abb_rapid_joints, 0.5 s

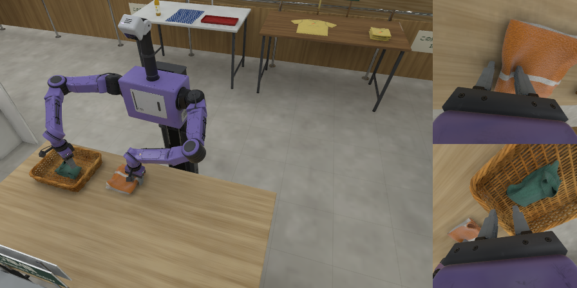R joints 103 66 66 107 -61 -92 -92, 479 -314 937, 0 0 -100, -36 -93 -1, 34. L joints 77 26 75 108 -87 -78 -69, 385 3 821, 1 -14 -99, 6 -99 14, 44. Torso joints 783. Base. Camera 1100 763 2010, -67 -26 -70, -36 93 -1
T_ROB_R: MoveAbsJ [103.2,66.5,66.0,107.4,-60.9,-91.9,-92.0], vmax, fine, tool0;
T_ROB_R: g_MoveTo 34.2;
T_ROB_L: MoveAbsJ [76.6,26.3,74.8,108.0,-86.6,-77.9,-68.6], vmax, fine, tool0;
T_ROB_L: g_MoveTo 44.0;
Set_torso [782.6];
Set_base [0.0,0.0,0.0];

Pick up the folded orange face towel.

T_ROB_R: MoveAbsJ [103.1,66.4,66.1,107.1,-60.8,-91.8,-92.2], vmax, fine, tool0;
T_ROB_L: MoveAbsJ [76.6,22.9,74.7,105.0,-85.5,-78.0,-68.1], vmax, fine, tool0;
T_ROB_L: g_MoveTo 17.5;
